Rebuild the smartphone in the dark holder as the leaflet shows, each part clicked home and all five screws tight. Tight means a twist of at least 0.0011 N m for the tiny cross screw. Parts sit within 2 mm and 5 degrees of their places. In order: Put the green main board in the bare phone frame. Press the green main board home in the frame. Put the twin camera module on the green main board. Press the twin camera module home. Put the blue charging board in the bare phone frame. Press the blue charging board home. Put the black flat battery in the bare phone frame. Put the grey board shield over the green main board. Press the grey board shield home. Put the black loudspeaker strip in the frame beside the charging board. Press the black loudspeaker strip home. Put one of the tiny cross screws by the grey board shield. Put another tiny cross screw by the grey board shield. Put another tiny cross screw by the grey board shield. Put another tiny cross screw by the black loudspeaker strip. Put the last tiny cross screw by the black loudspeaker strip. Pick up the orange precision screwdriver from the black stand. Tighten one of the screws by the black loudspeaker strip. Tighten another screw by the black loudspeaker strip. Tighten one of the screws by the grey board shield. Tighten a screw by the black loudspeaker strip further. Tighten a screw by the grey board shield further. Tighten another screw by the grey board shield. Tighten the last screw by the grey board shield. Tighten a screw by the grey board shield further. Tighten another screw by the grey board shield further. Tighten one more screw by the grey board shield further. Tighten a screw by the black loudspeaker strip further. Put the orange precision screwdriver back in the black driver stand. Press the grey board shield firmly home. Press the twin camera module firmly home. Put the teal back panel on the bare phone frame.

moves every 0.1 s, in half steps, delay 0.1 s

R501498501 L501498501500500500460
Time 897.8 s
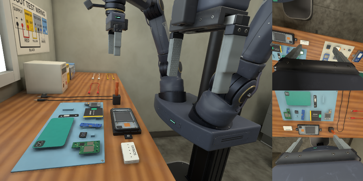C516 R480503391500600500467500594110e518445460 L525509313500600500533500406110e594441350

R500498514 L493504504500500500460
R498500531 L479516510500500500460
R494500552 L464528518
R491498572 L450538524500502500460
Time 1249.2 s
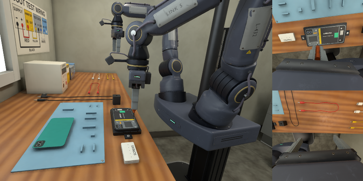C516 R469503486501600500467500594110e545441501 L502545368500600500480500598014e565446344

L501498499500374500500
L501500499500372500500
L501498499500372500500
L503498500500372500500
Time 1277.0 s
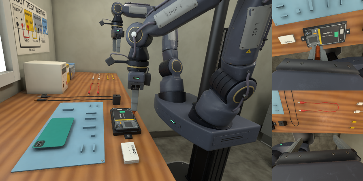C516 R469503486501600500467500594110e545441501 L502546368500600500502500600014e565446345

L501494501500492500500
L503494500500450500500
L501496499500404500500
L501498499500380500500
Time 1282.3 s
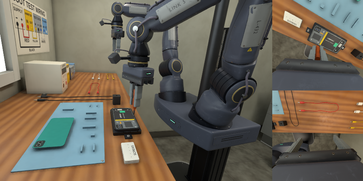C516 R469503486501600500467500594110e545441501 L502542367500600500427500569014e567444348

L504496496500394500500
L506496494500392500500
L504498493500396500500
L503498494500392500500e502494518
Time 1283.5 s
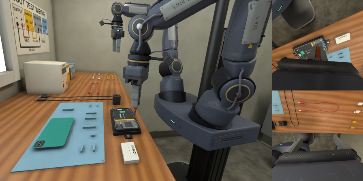C516 R469503486501600500467500594110e545441501 L503541363500600500493500400014e569441356

L504500496500392500500
L503500494500394500500
L504500493500392500500
L504500493501392501500
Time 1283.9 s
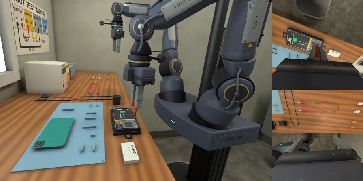C516 R469503486501600500467500594110e545441501 L503542362500600500564500424014e569440358

L503502494501394501500
L503502494500394500500
L504502496500392500500e495496526
L504502496500392500500
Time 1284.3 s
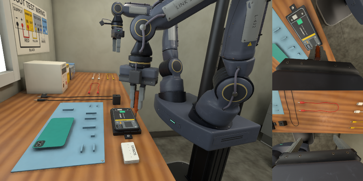C516 R469503486501600500467500594110e545441501 L504542361500600500599500488014e569439361

L504502496500392500500
L503502494500394500500
L503502494500394500500
L501504496500394500500
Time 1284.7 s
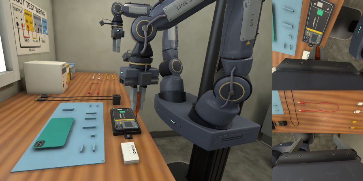C516 R469503486501600500467500594110e545441501 L504543360500600500580500559014e568439366

L503504497500392500500
L503504497500402500500
L504504499500416500500e489500537
L503504500500438500500e485500544
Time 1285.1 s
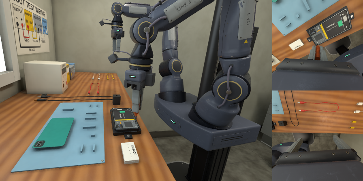C516 R469503486501600500467500594110e545441501 L504544359500600501521499598014e566439372

L503502500500456500500
L501500499500478500500e491502524
L501500499500492500500
hold
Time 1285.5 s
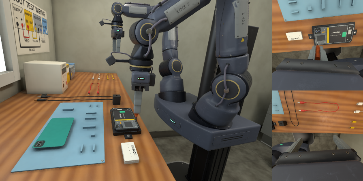C516 R469503486501600500467500594110e545441501 L504544359500600501494499600014e564439378

hold
L503502500
Le494502509
L501502499
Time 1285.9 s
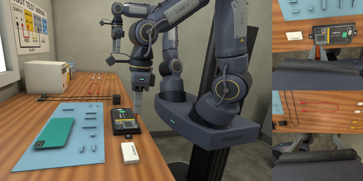C516 R469503486501600500467500594110e545441501 L504545359500600501494499600014e563439379

L501500499
hold
hold
L503500500
L503500500500508500500e495502514
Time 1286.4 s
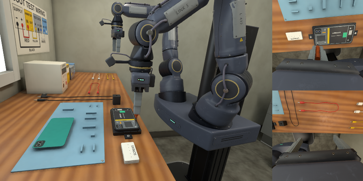C516 R469503486501600500467500594110e545441501 L504545359500600501494499600014e563439379

L503500500500550500500e499500501
L503500500500594500500
L503500500500618500500
L501500499500626500500
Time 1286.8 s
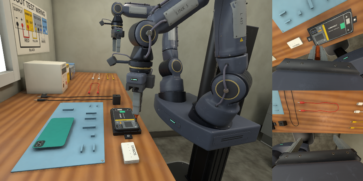C516 R469503486501600500467500594110e545441501 L504545359501600500546500589014e564439376

L503498500501628501500
L503498500501626501500
L503498500501624501500
L503498500500628500500
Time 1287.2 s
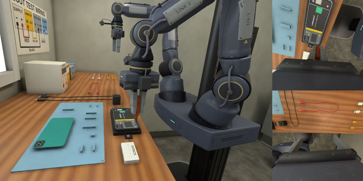C516 R469503486501600500467500594110e545441501 L504545359500600500598500518014e566439367

L503498500500626500500
L503500500500626500500
L501500499501624501500
L501498499501628501500
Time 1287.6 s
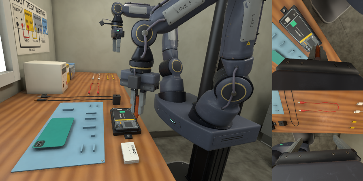C516 R469503486501600500467500594110e545441501 L504545359500600500576500435014e567440360

L501498499500626500500
L503498500499618501500
L501498501500576500500
L503498500500528500500
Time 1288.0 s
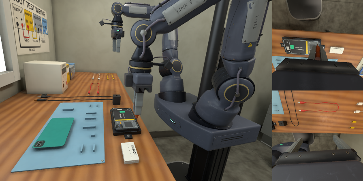C516 R469503486501600500467500594110e545441501 L504545359500600500510500400014e568441356

hold
hold
L501500501500550500500
L501500499500600500500
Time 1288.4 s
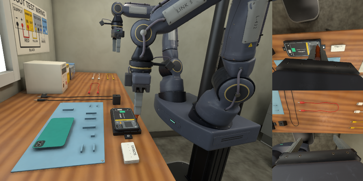C516 R469503486501600500467500594110e545441501 L504545359500600500496500400014e568441356

L501498499500624500500
L501498499501624501500
L501498499501624501500
L501500499500626500500
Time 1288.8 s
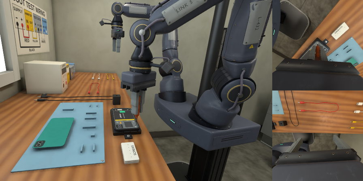C516 R469503486501600500467500594110e545441501 L504545359500600501420501439014e568442352

L500498500499626501500
L501498501499628501500e501504490
L503498500500626500500
L501500501500628500500
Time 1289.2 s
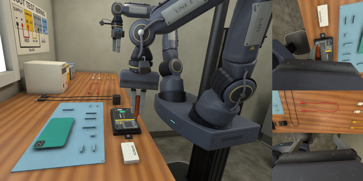C516 R469503486501600500467500594110e545441501 L504545359500600500403500525014e569443349

L500500500501626501500
L501500501501626501500
L503498500500626500500
L503498500500618500500
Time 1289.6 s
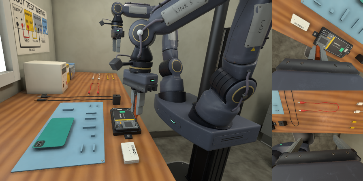C516 R469503486501600500467500594110e545441501 L504545359500600500458500591014e569444346

L500498500500578500500
L501500501500532500500
hold
hold
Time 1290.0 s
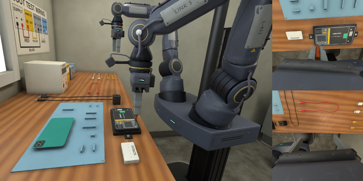C516 R469503486501600500467500594110e545441501 L504545359500600500491500600014e569445345

L503496500
L503492500500492500500
L503494500500452500500
L501496499500406500500
L501498499500378500500
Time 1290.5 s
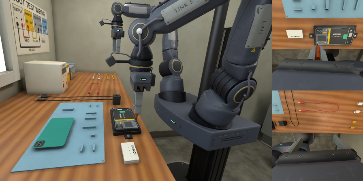C516 R469503486501600500467500594110e545441501 L504545359501600500469500595014e569444346

L501498499499374501500
L503500500499376501500
L503500500500374500500e499492521
L503498500500372500500
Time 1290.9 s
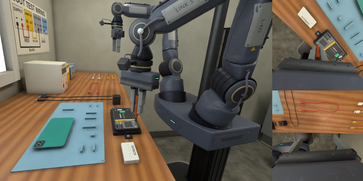C516 R469503486501600500467500594110e545441501 L504545359500600500407500537014e569443349

L501498499500374500500
L503498500500372500500
L503498500500374500500
L501498501500374500500
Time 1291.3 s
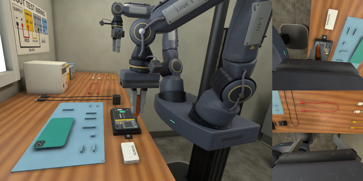C516 R469503486501600500467500594110e545441501 L504544359500600500413500451014e569442352

L503500500500374500500
L503500500500376500500
L503500500500372500500
L501498501500372500500
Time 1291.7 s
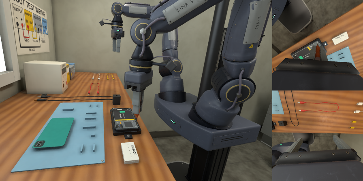C516 R469503486501600500467500594110e545441501 L505545359500600500484500401014e569441356

L501498501500374500500
L501498501500374500500
L501500501500372500500e496494527
L503500500500374500500
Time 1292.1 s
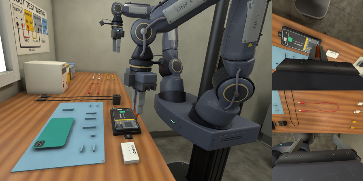C516 R469503486501600500467500594110e545441501 L504544359500600500567500426014e568440360

L503498500500374500500
L503498500500374500500
L500498500500374500500
L500500500500374500500
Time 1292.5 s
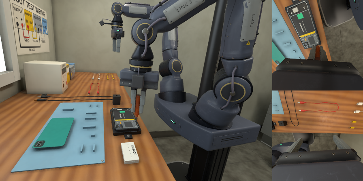C516 R469503486501600500467500594110e545441501 L504544359500600500600499506014e567439365

L500500500499376501500
L503500500499374501500e491496544
L503498500500374500500
L503498500500372500500
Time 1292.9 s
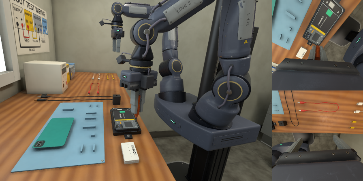C516 R469503486501600500467500594110e545441501 L504545359500600500558500582014e565438374

L501500499500384500500e480506564
L501500499500422500500
L500500500
hold
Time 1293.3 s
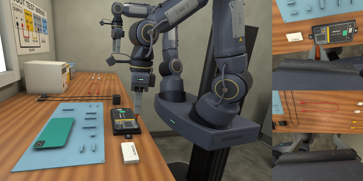C516 R469503486501600500467500594110e545441501 L504545359500600500494500600014e563439382

L503500500500500500500
hold
hold
L501500499e496502510
L501502499500508500500e492504517
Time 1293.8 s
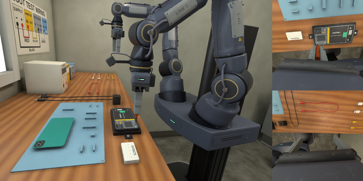C516 R469503486501600500467500594110e545441501 L504545359500600500494500600014e562439383

L503502500500550500500e499500499
L503502500500596500500
L503500500500620500500e517494439
L501498499501622501500
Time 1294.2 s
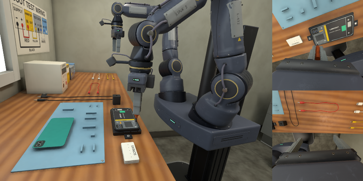C516 R469503486501600500467500594110e545441501 L504545359501600500537500593014e563439378

L501498499501626501500
L503498500501624501500
L504498501500626500500
L503500500500626500500
